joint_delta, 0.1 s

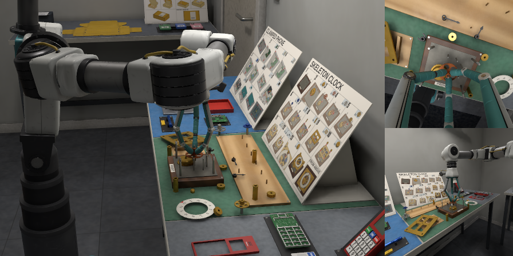R joints 107 48 -98 117 -84 87 -6, 430 -132 78, -1 0 -100, -28 -96 1, 7, tips 0 -11 200, 8 4 200, -8 4 200. Torso joints 260. Camera 178 -1413 683, 17 91 -38, 98 -19 -1

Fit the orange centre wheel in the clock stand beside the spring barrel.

R493501497501492494500493t500507498i493495497m506494497
